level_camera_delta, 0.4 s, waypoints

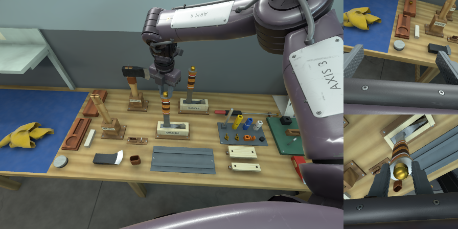R -23 459 471, 0 100 0, 85 0 -52, 32. L -572 456 9, 4 42 91, 99 -10 1, 110. Base. Head -13 52. Camera 760, 0 79 62, 100 0 0

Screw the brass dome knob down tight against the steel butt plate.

R500501500500404500500 L500500500500500500500 B500500500 E503500
